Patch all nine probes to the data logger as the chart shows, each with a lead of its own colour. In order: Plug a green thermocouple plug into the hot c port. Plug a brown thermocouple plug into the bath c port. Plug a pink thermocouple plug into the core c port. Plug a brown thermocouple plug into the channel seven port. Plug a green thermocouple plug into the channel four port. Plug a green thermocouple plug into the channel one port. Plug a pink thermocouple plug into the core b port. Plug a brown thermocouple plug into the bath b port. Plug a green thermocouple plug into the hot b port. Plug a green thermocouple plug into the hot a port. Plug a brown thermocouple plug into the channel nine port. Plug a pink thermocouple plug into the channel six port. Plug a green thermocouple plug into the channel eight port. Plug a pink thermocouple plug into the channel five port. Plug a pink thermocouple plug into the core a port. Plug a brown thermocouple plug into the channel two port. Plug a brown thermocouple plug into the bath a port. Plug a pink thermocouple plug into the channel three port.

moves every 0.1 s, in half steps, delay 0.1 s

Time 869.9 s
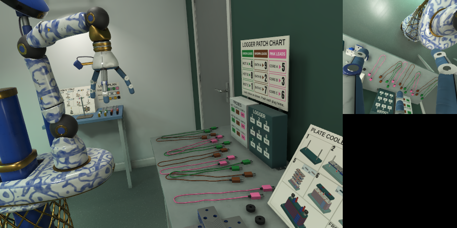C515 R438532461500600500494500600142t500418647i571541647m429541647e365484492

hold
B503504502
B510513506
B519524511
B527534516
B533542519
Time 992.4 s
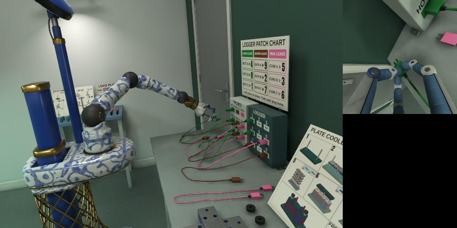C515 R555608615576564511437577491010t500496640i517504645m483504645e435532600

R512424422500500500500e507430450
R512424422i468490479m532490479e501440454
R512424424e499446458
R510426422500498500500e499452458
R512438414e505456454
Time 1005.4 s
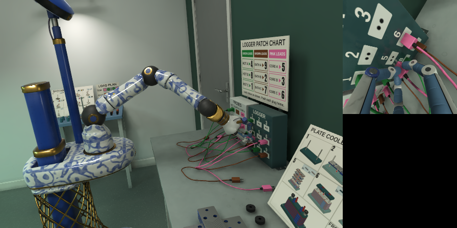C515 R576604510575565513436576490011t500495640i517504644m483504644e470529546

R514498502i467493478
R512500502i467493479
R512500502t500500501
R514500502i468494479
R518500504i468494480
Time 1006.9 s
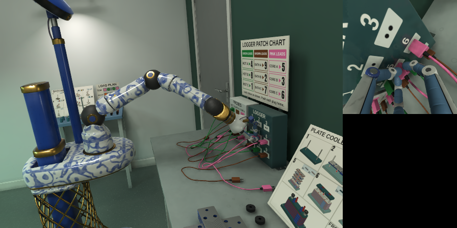C515 R582604511575565512436576490010t500497638i516505644m482506644e472533544

hold
Rt500503498i477490486m524490487
R512502504t500501499i490495495m511496495
R508504504t500499500i500500501m500500501
R506504504i501500500m499500500
R500502502t500497501i501501500m499501500
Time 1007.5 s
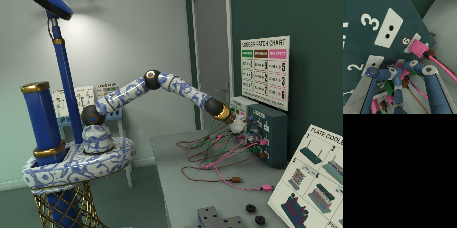C515 R582604511575564513436576489012t500497638i518505645m481506645e472533544

R494502500t500497501m499502500
R490502500t500493502i502503500m497503500
R490500500t500483506i505507501m494506501e498498510
R490498498t500479507i506509501m495506501
R482490496t500485505i504507501m498505501
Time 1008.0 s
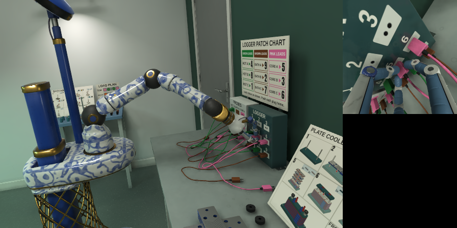C515 R581605511575564513437577489028t500484642i522510645m476510645e472532546

R472476493t500493503i501503501m500503501
R463472477500502500500t500498501i500500501
R463476457500504500500
R468488431500506502500
R474502411500510502500
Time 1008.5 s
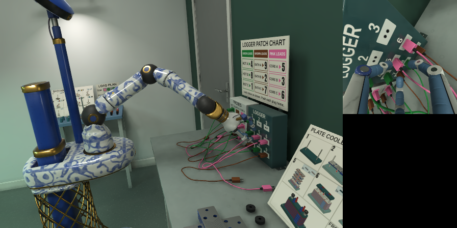C515 R573600506576564512437577490040t500473646i525514647m475514646e468526545

R478514403500510500500e513516458
R478522403500510500500e515522456
R480530404500510500500e517528452
R480540406500508500500e517532448
R480546408500508500500e515536444
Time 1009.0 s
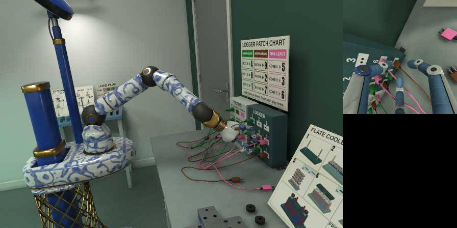C515 R567605478576564505436577496040t500473646i525514647m476514646e472531530

R480546408500508500500e513540446
R480546410500510500500
R480544414500508500500
R484536432500506500500
R489524452498504500500
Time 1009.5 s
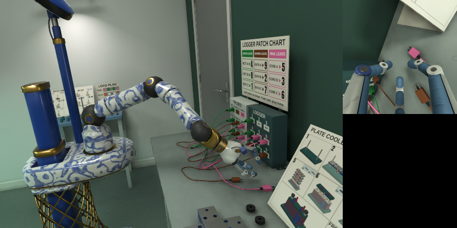C515 R561617455576565500435576501040t500473646i525514647m476514646e474541516

R493512474498504498500
hold
hold
hold
R500500500
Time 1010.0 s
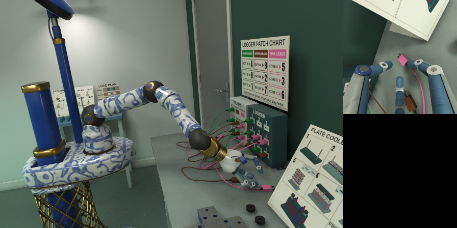C515 R560619450577564498436577502040t500473646i525514647m476514646e474543514

hold
hold
R510504500
R524512499
R536522499
R542528499e508548490
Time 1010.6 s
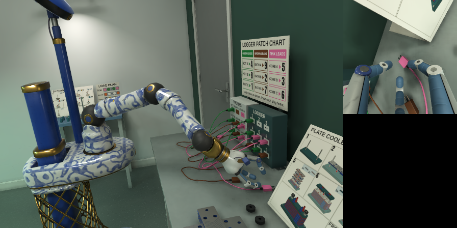C515 R564621450577564498436577502040t500473646i525514647m476514646e474545513

R534528499
R520526500
R510522500
R506520500
R502514500
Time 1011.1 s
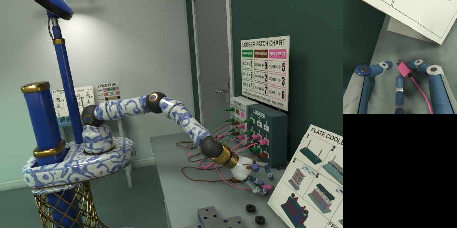C515 R570629450577564498436577502040t500473646i524514647m476514646e476555509

hold
Ri500502500
Rm500502501
Rt500501500i498501500m501502501
R500504500t500506501i493498501m506499501
R500506500t500511500i489496500m510496500
Rt500512500i489495500m511496500
R502506500t500506500i494498500m510496500
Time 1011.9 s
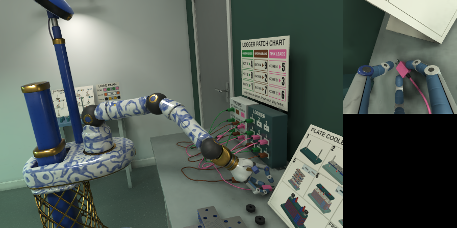C515 R570629450577564498436577502029t500478647i520510647m479510647e476556509

Rt500505500i499502499m500502499
Rt500503498i491498496m508498496
Rt500511494i480492490m518493490
Rt500517489i471487482m528487483
R498486500t500518489i468485478m532486479
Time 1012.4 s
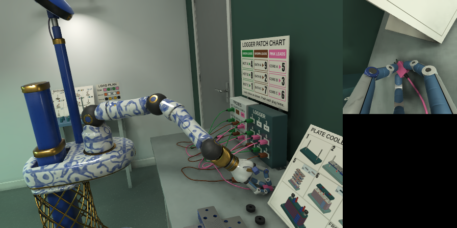C515 R570630450577564498436577502017t500489644i517506647m481506646e476556509

R496466504t500511492i468488478
R495452524t500509494m532489479
R495448550500498500500e501446548
R496442572500494500500t500508495e500442562
R496440582500494500500i467489478
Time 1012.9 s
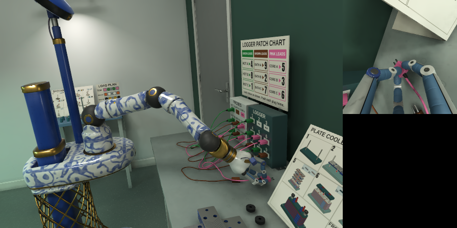C515 R569622455577564498436577501010t500496640i517503646m482504646e476548515

R494440588500494500500
R494438590500494500500t500508496m533490479
R494438592502492500500e478442565
R494440592502492500500
R494442592500492500500i467490477
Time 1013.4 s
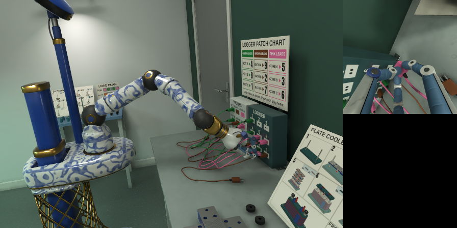C515 R568604480578563503437578498010t500496641i517503646m482504646e470528536

R494442594500494500500m533490478
R494446596500494500500t500507496i466490477
R494448596500492500500e461458553
R494450596500492500500e461464551
R494452596502494500500e459464545
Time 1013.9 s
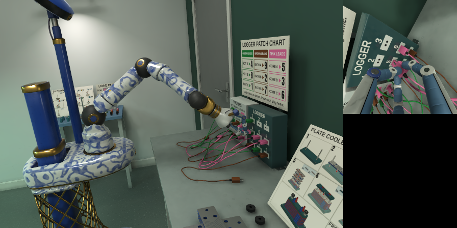C515 R567591503578562507438578494010t500496641i517504646m482504646e462517547

R494464600502494500500m534491478e461470543
R494480602500494500500
R495498606
R493510606500496500500
R494518602t500506496i465491476e479502545
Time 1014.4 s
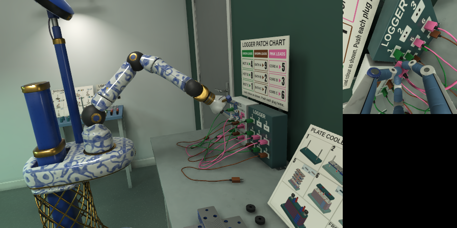C515 R565584530578562511439579491010t500496641i517504646m482504646e452510559

R496520596500496500500t500506497e485508542
R506518570m534491478
R517514538t500505497i466491477
R518510516
Ri465491477
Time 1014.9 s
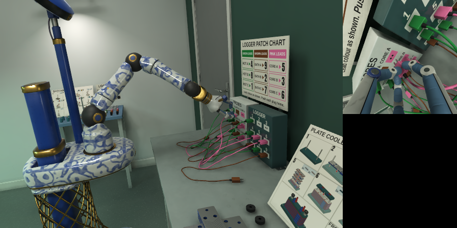C515 R566588551578562513439579490010t500496641i517504646m482504646e449512567

R502500502i465491476
Rt500505498m534492478
Rt500504498
hold
hold
R506500498502500498500i465492476
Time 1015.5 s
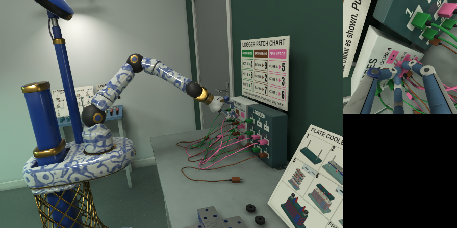C515 R567589551578562513439579490010t500496641i517504646m482504646e450513568

R514500498502498496500
R516500500502498496500m535492477
R514498502t500503498
R512498502500500498500
R512500502t500503499
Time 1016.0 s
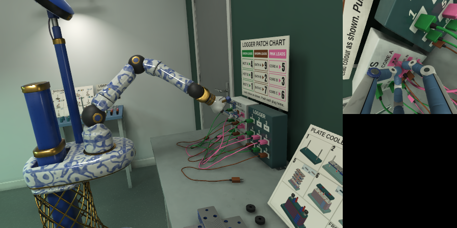C515 R571589552579560514441580490010t500496641i517504646m482504646e453515567

R514500502
R516500502t500502499
R520500504
R520502504i464492476
R522502503t500501500
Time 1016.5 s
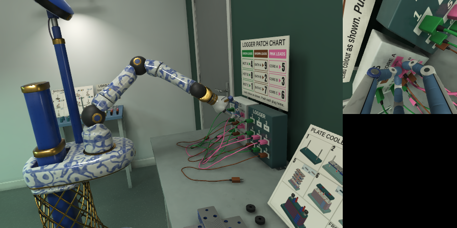C515 R573589552579560514441580490010t500497640i516505646m482505646e455517566

R524502505
R518502504t500509494i469487479m531487480
hold
hold
R512504504t500506496i473488483m527488484
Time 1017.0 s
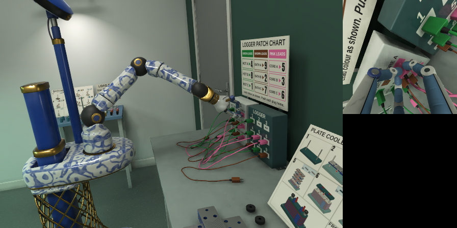C515 R575588552579560514441580490009t500498639i516505646m482506645e455518566

R508504502t500502499i488495495m512495495
R504504502t500499500i500500501m500501500
R502504500t500499500i501501500m499501500
R498504500t500498500i501501500m499501500
R492502498t500497500i501502499m499501500
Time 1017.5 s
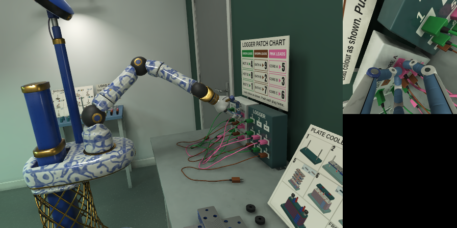C515 R575589552579559514441580490013t500496639i519505647m480506646e455517566

R490502498t500494501i503503499m497503500
R488498498t500481504i507508499m492508500e492496508
R478486497t500481505i506507500m494508500
R466474497500498500500t500485505i503505501m497506501
R450478505500490502500t500493503m501502501
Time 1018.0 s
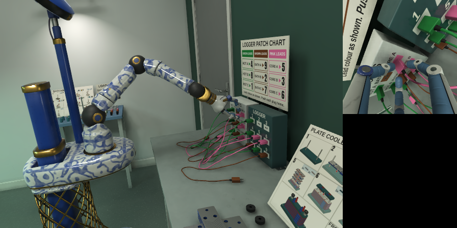C515 R569586551579559515442581489038t500476645i525513646m474514646e451513567

R436496518500478502500
R433514530500468504500t500498501
R433526538500462504500m501500500
R433534542498460504500e492492496
R433534544498460504500e496496500
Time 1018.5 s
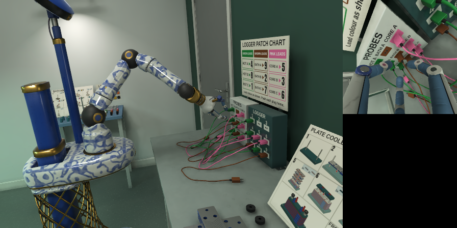C515 R552590560571561535445579473040t500473647i524514647m475514647e445506565

R433534544500460504500e500498496
R433534542500458504500e504500494
R431536542498458504500e506504496
R431534542498458504500e506504500
R433534542498460504500
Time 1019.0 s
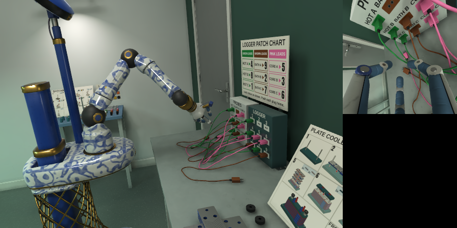C515 R534598572553563556457578454040t500473647i524514647m475514647e445506565

R437532540498460504500
R451526533500468502500
R467518523500478502500
R482510512500488502500
hold
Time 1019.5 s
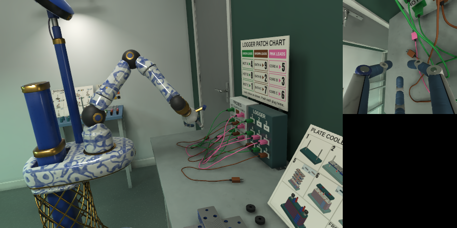C515 R522604580538564566468577444040t500473647i524514647m475514647e446507565

R498500500
hold
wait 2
R514500512500498500500
R531500527
R551502543500498500500
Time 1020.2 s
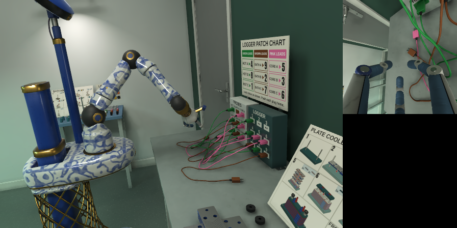C515 R524604581537564567469577444040t500473647i524514647m475514647e447509566

R559506553500498500500e525538523
R549528543500498500500e531546523
R531548527500498498500e532546517
R514560512500498498500e530544511
R504564502e528542507
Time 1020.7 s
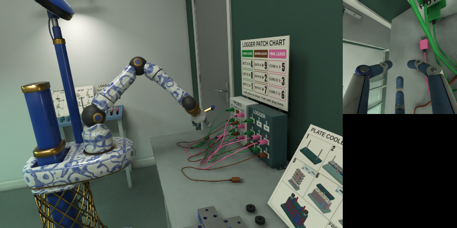C515 R535610591535565568470576443040t500472647i524514647m475514647e453518570

R500566498e528542505
R498562500500500500500e526540505
R500550500e520534504
R500538502e516528502
R500530500e512522502
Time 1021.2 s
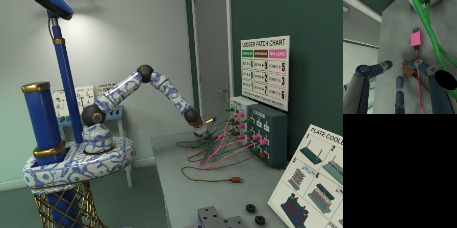C515 R536627592534565568470576443040t500473647i524514647m475514647e461530572

R502524500
R502516500500500500500i500502500
Ri501505501
hold
Ri502507502
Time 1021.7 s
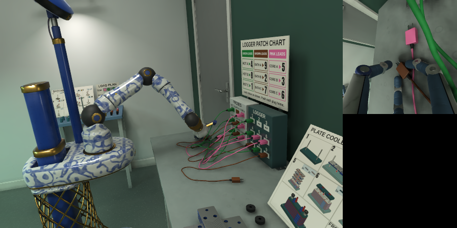C515 R535630591534564568471576443037t500473647i523509645m474509646e462531571

Rt500503500i499505502m504505501
Rt500508500i493501502m508502501
R502506502t500512500i490499501m512500501
R502506502t500512500i489498501m512499501
R502504502t500505500i493501500
R500504502i495502499m504502499
Rt500507496i486497494m513497494
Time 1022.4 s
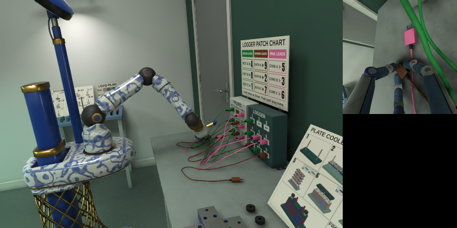C515 R536630591534565568471576443020t500486647i519506648m481506648e462531571

Rt500515493i477492488m523492488
R500500502t500521488i468487480m531487480
R500482500t500517489i466487477m533487478
R498460500t500514491
R498434498500508500500t500512492i467488478
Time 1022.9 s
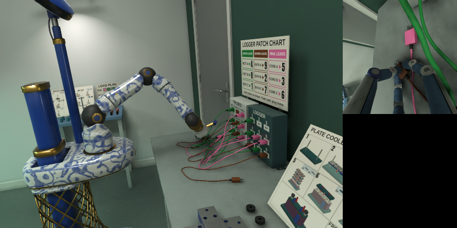C515 R536629591534565568471576443010t500496642i517504646m483504646e462531571

R500416498500518500500m532488479e452436503
R500400498502524498500i468488479e438426503
R502394492502528498500t500511493e432424498
R513400470500530500500
R525414447500532500500
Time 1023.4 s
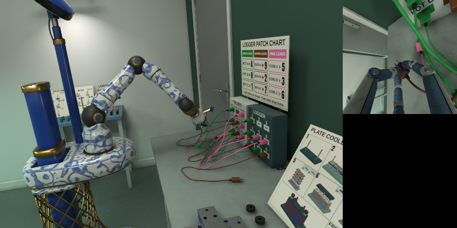C515 R536604589547563561461577450010t500496641i517504646m483504646e446510570

R534428427500532500500
R536440417500530500500
R540454411500528498500e498488480
R542466407500530498500e508498486
R544472405500530498500e514502486
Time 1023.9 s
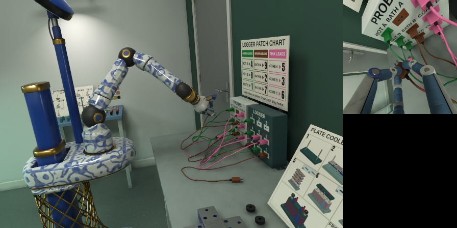C515 R546588568563563546449578463010t500496641i517504646m483504646e443504563

R544476403500530498500e518506482
R546480401500530498500e522510483
R544486401500530498500e526514483
R544490401500530498500e530518483
R546494401500530498500e534524483
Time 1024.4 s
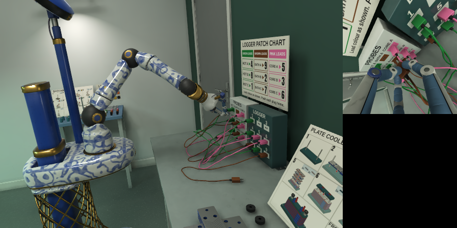C515 R557583544572562529442578477010t500497641i517504646m483504646e447506560

R546502401500526498500e540530479
R544512401500520498500e547536471
R542522407500514498500e551542463
R540530417e551546459
R537528447
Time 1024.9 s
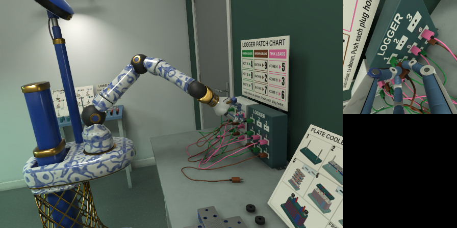C515 R570585515577562514439579490010t500497641i517504646m483504646e462518550

R533520477
R520510496
R508502498
R502500500
hold
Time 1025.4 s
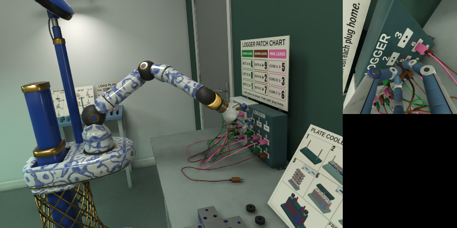C515 R576589510578562514439579490010t500497641i517504646m483504646e466522547

hold
hold
hold
hold
hold
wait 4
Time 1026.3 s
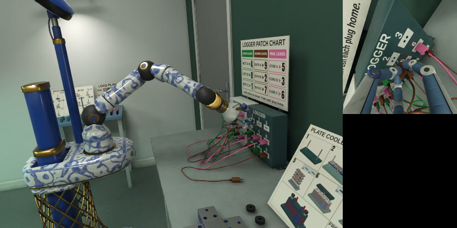C515 R576589510578561513439579490010t500497641i517504646m483504646e466522547

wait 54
Ri468489480m531488480
hold
hold
hold
hold
hold
hold
R506496502498502500500
R512494502498504500500
R514496502498504500500
R514498502
